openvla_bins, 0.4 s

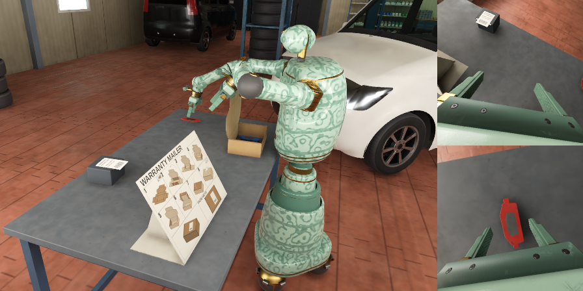R -174 -205 2096, -29 84 47, 24 -41 88, 78. L -27 -190 1518, -67 67 31, 2 -41 91, 108. Base. Camera 1571, 4 -90 -43

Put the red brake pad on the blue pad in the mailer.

128 154 141 128 129 128 180 128 128 128 128 128 128 251 128 128 128
